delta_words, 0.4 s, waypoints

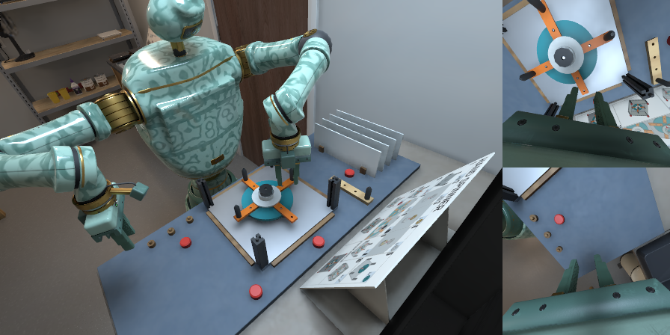R -339 453 332, 0 100 0, 31 0 -95, 30. L 33 475 492, 0 100 0, 100 0 1, 30. Base. Camera 1452, -9 65 76, 99 13 0

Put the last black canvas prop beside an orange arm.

R right 0 tipaway 0 L right 163 down 8 away 25 ccw 25
